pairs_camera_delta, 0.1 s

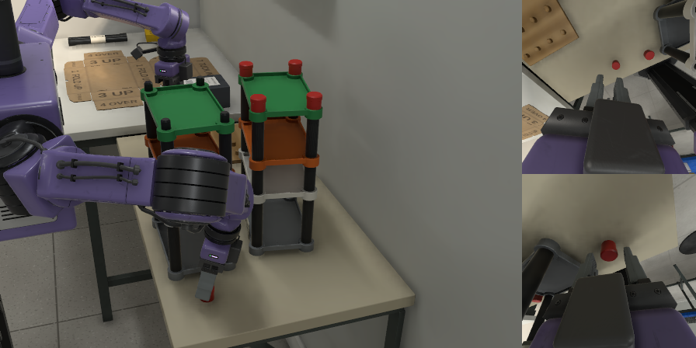R -108 217 1221, -25 83 50, -11 48 -87, 52. L -214 -169 1533, -1 88 48, -36 45 -82, 22. Base. Camera 821, 1 -87 -49

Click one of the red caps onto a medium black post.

R: position x=+0 y=+13 z=+7 rotation rx=+0.1 ry=+0.1 rz=+0.0 | L: position x=+0 y=+0 z=+0 | base forward=+0 left=+0 turn_left=+0.0
